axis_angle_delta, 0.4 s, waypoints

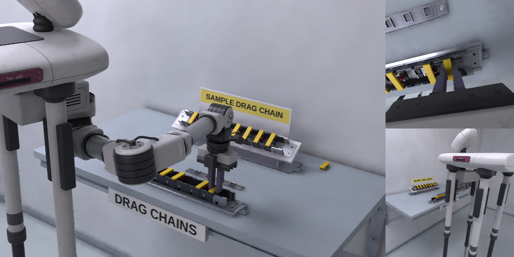R 546 -280 902, -1 -1 -100, 21 -98 1, 15. Base. Camera -524 -1319 1674, 63 68 -37, 74 -67 4

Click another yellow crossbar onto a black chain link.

position: 0.0 0.0 -0.8; rotation: 0.79 -0.62 -0.03 0.1; gripper: 0.7
base: 0.0 0.0 0.0
